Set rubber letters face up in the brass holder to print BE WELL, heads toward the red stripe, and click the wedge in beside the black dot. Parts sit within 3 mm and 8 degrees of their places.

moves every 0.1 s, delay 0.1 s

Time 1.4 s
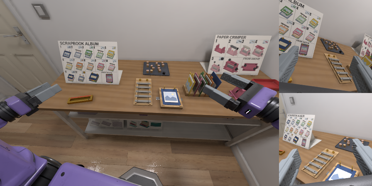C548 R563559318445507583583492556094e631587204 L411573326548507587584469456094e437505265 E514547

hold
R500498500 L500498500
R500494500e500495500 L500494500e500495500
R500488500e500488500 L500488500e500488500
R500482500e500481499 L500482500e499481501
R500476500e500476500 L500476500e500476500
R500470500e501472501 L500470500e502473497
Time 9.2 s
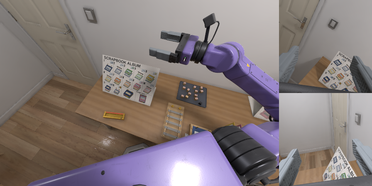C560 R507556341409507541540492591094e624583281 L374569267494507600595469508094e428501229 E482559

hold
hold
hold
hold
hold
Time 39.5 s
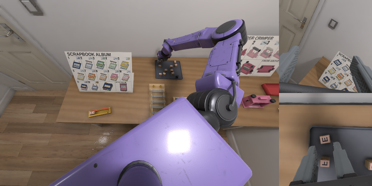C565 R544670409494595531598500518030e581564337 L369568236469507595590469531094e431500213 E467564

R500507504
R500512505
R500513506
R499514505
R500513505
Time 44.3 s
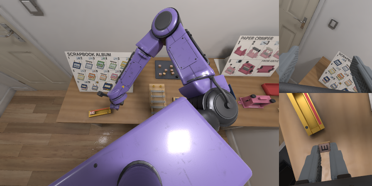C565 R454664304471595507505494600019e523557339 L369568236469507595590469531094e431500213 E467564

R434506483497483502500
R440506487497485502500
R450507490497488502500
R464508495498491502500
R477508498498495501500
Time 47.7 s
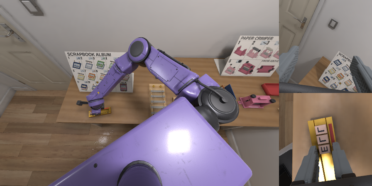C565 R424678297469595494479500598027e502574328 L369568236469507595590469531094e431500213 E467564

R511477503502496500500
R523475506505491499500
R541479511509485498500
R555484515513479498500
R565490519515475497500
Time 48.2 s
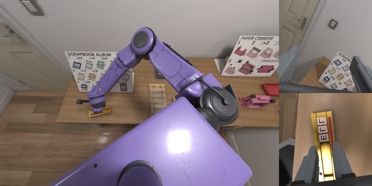C565 R430669299470595496471495596027e506566331 L369568236469507595590469531094e431500213 E467564

R567492522516473497500
R568494524516473496500e528462505
R567495525516473496500e527464502
R567496527516473495500
R566497529516472494500
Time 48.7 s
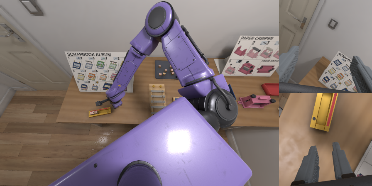C565 R458666308472596507438477575027e518549335 L369568236469507595590469531094e431500213 E467564

R566497531516472493500
R565497533515472492500
R564498535514472490500
R563498536513471488500
R562499538512471487500
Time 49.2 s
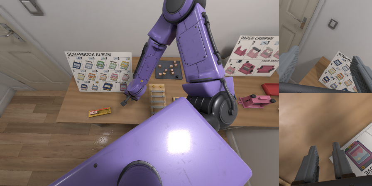C565 R485664321476595517412471538027e530538335 L369568236469507595590469531094e431500213 E467564

R562499540511471486503
R561500542510471486500
R560500543510471485500
R558500545509471484500
R556500547508471484500
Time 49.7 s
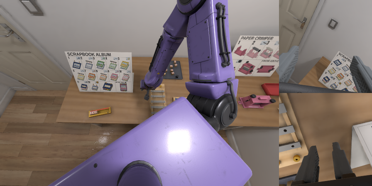C565 R510664338484596524401486494027e537529331 L369568236469507595590469531094e431500213 E467564

R555500550507471484500
R553500551506471484500
R552501552505472484500
R550502552503472484500
R549502553500472484500
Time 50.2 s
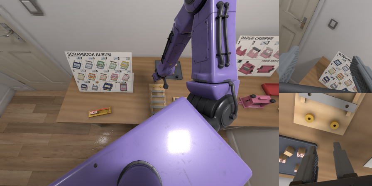C565 R533664358494595529412509453030e540528331 L369568236469507595590469531094e431500213 E467564

R547502554497472484500
R545503555494472483500
R544504555491472483500
R542505556488473482500
R541505556486473482500
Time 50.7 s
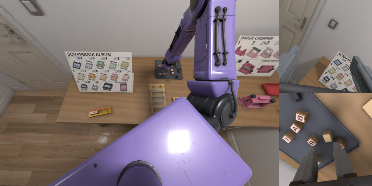C565 R552665381505597524443523421030e547534336 L369568236469507595590469531094e431500213 E467564

R539506557484474482500
R537506555482475483500
R532507549482479485500
R526507540485483488500
R517508528489488492500
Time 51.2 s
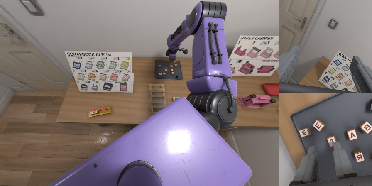C565 R568668405524597506482510402030e554554343 L369568236469507595590469531094e431500213 E467564

R510508518493492495500
R504506509
hold
hold
hold
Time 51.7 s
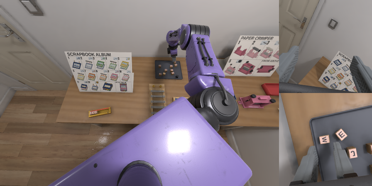C565 R573670413531595498494500400030e554570345 L369568236469507595590469531094e431500213 E467564

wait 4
R499500500
hold
hold
hold
R503504500500500499494
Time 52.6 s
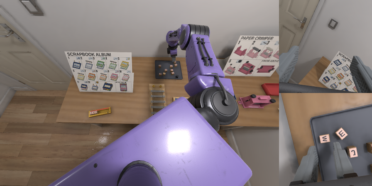C565 R573671413531595498494500400030e553570345 L369568236469507595590469531094e431500213 E467564

R506507499
R508511499
R507513499
R506514499
R504513499
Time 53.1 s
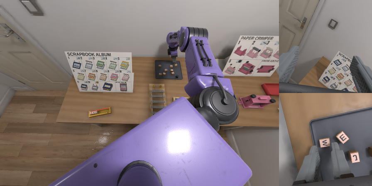C565 R575674413532595498494500400024e554574345 L369568236469507595590469531094e431500213 E467564

R503510500
R502506500
hold
hold
hold
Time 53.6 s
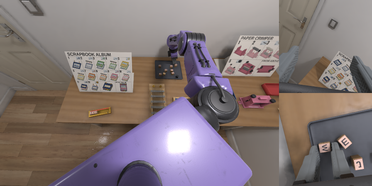C565 R576678412532595498494500400024e554578344 L369568236469507595590469531094e431500213 E467564

R500500500500500500492
hold
hold
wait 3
R500492500
R499483499500501500500
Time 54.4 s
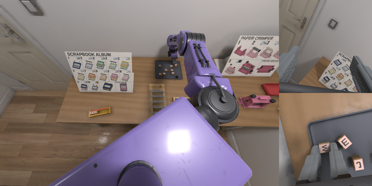C565 R576678413532595498494500400019e554578344 L369568236469507595590469531094e431500213 E467564

R496473495502503502500
R491470487505506504500
R482474473511512508500
R474481459516518512500
R467488449519523515500
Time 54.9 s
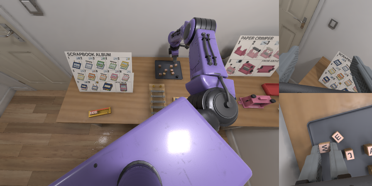C565 R574669409528596502488506401019e555561344 L369568236469507595590469531094e431500212 E467564

R463491445519525517500
R460493444517526517500
R459494444515527517500
R457495445512528517500
R457495446509528517500
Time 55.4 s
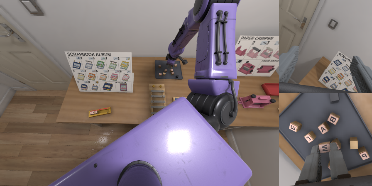C565 R558664387510597522451524416019e550536337 L369568236469507595590469531094e431500213 E467564

R455496447506528517500
R455497447504528516500
R453498448501529516500
R451498449498529515500e487491491
R449499450496529515500
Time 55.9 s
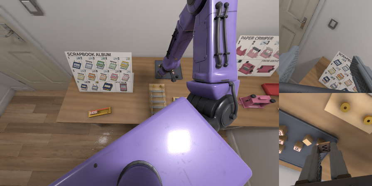C565 R540662364498595531417515446019e540528331 L369568236469507595590469531094e431500213 E467564

R448499451495528515500
R446499452494528515500
R445499454493528516500
R443500456492528515500
R442500457491529515500
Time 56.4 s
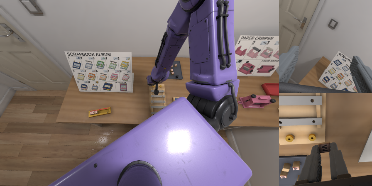C565 R518662343489596527401493486019e535526328 L369568236469507595590469531094e431500213 E467564

R441501459490529515500
R439501460490529514500
R438501463489528513500
R437501464488528512500
R436502466486528511500
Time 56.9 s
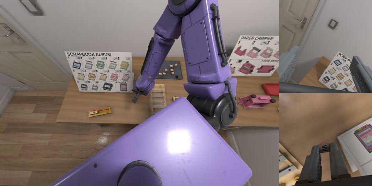C565 R493662326481596521408475530019e529531330 L369568236469507595590469531094e431500213 E467564

R435503467485528510500
R434503469484528508500
R434503470483528507500
R433504472483527506500
R432505474483527505500
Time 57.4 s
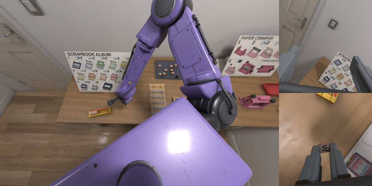C565 R467663312475596510432476570019e520541332 L369568236469507595590469531094e431500213 E467564

R432506476483527504500
R432507478484526504500
R439508482486523504500
R448508486488519504500
R463508492492514503500
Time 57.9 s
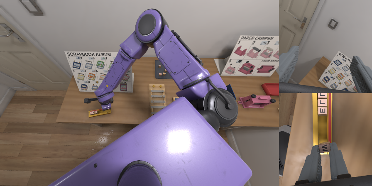C565 R439666301472596497466493594019e508555331 L369568236469507595590469531094e432500213 E467564

R475508496494509502500
R486506499497505502500
hold
R498501501
hold
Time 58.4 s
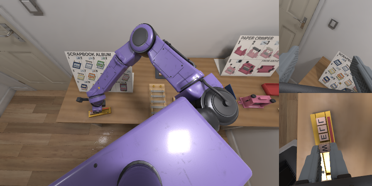C565 R429669298469595493479501598019e504563330 L369568236469507595590469531094e431500213 E467564

hold
hold
R501507500501500500500
R502513499
R502516499
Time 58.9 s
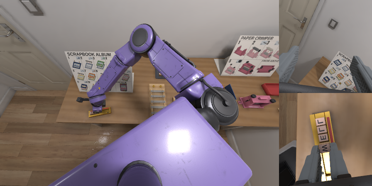C565 R429670298469595493479500598019e504563330 L369568236469507595590469531094e431500213 E467564

R501513499
R500509500
R501508500
R501507500
R500507500
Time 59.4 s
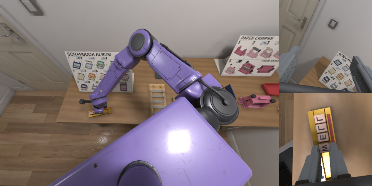C565 R429675298469595493479500598019e503567329 L369568236469507595590469531094e431500213 E467564

R498507500
R497506500
R497504500
R497503500
hold
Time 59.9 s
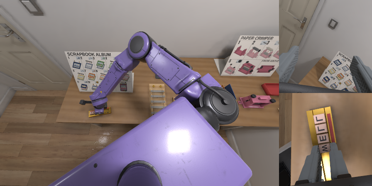C565 R428677298469595494479500598019e502569329 L369568236469507595590469531094e431500213 E467564

hold
hold
R498502500500500500510
R498502500500500500508
hold
hold
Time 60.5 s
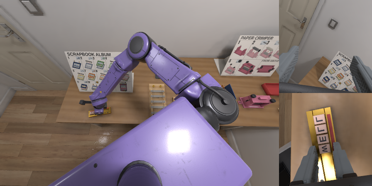C565 R428677298469595494479500598027e502569328 L369568236469507595590469531094e431500213 E467564

R500499500
R500493500
R501485500
R509477502502498500500
R521474505504497499500
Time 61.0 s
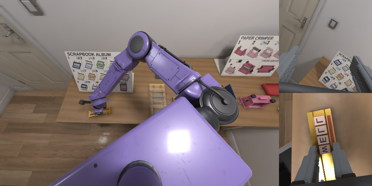C565 R428675298469595494479500598027e502568329 L369568236469507595590469531094e431500213 E467564

R538477511507495499500
R552482515509493498500
R562488519511492498500
R565491522512491498500
R566494524512491497500
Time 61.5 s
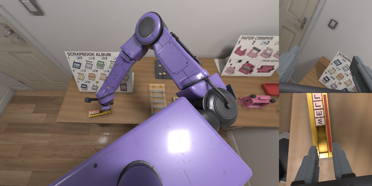C565 R443667302470595501472490595027e511555333 L369568236469507595590469531094e431500213 E467564

R565495525512490496500
R564496527511490495500
R564497529511490495500
R563497531510490494500e533478502
R563498532509490493500e532478499
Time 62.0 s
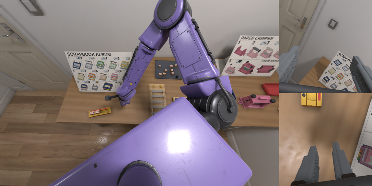C565 R470664313473595513458476588027e525544336 L369568236470507595590469531094e431500213 E467564

R561498534508490492500e530478497
R560499536507491492503e529480495
R559499539507491491500
R559500540507490491500
R557501543507490490500
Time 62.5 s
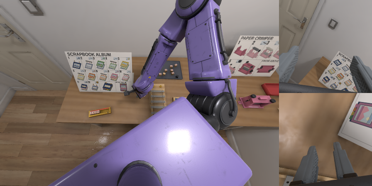C565 R496663328480596521444471578030e539535335 L369568236469507595590469531094e431500213 E467564

R556501544506490490500
R554502546505490490500
R553502547504490490500
R552503548501490491500
R550503548498490491500
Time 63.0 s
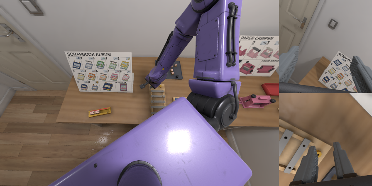C565 R519664346489596526429474566030e547530333 L369568236469507595590469531094e431500213 E467564

R548504549494490492500
R546505549491489492500
R544507550488489493500
R541508549487489494500
R535509543487491496500
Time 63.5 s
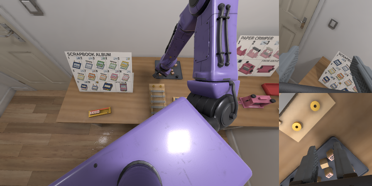C565 R539666367496599517417488555030e543531334 L369568236469507595590469531094e431500213 E467564

R529509536489493497500
R520509525492495498500
R513509516495497498500
R506506507497498499500
hold
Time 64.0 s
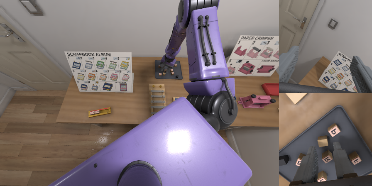C565 R550670382500600501412499547030e541543339 L369568236469507595590469531094e431500212 E467564

hold
R500500500
hold
R500501500500501500497
R501506499500502500500
R501512498500504501500
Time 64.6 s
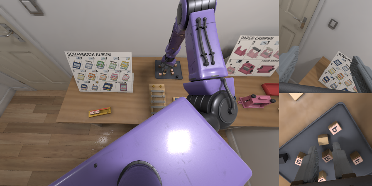C565 R551671382500600500412500547027e541544340 L369568236469507595590469531094e431500213 E467564

R502516497
R501516498
R501513500501501500500
R500511500
R500507500
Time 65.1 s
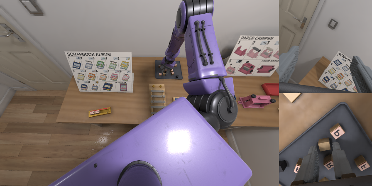C565 R551676382499600500413500550027e542548341 L369568236469507595590469531094e431500213 E467564

R500505499500500500500
R500502500
hold
hold
hold
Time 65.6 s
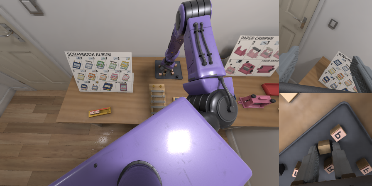C565 R551678382500600500414500550027e542550342 L369568236469507595590469531094e431500213 E467564

R500500500500500500489
hold
hold
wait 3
R500492500
R499484499
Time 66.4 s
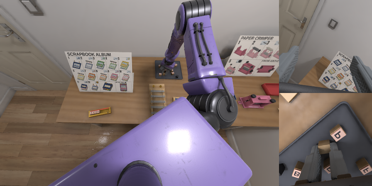C565 R551678382500600500414500550019e542550342 L369568236469507595590469531094e431500213 E467564

R496473495502501500500
R492470488504502500500
R482472475508505500500
R472479463512508501500
R463486453514510502500
